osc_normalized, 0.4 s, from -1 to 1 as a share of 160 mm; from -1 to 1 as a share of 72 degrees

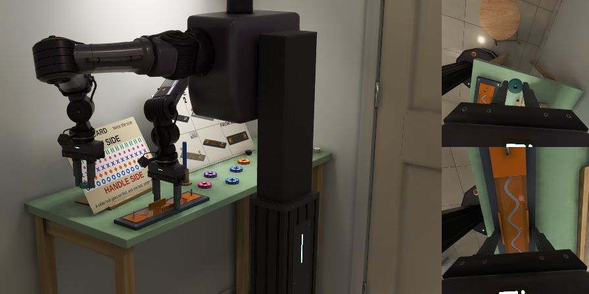R 270 76 26, 0 0 -100, 100 5 0, 70. L 342 319 131, 0 0 -100, 97 25 0, 31. Base. Camera -1130 1413 732, 64 -72 -27, -75 -66 0

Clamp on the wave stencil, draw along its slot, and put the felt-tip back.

[0.001, -0.012, 0.124, 0.000, 0.000, 0.000, -0.27, 0.000, 0.000, 0.000, 0.000, 0.000, 0.000, 0.54, 0.000, 0.000, 0.000]
